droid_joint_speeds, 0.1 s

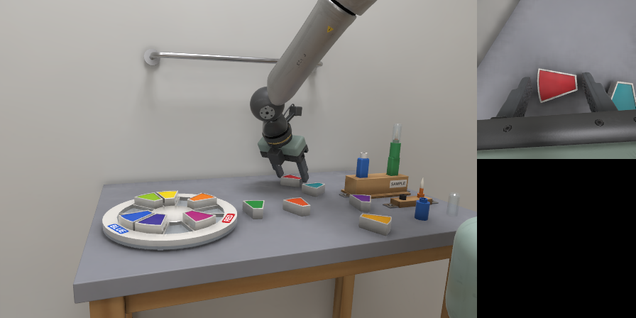R joints -7 58 14 83 114 -50 120, 686 62 809, 31 -48 -82, -83 -55 0, 64. Torso joints 521. Camera -70 452 1009, 94 -30 -19, -30 -95 2

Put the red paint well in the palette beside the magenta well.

[0.00, 0.02, -0.01, -0.01, -0.01, 0.01, 0.01, 0.78, 0.000]
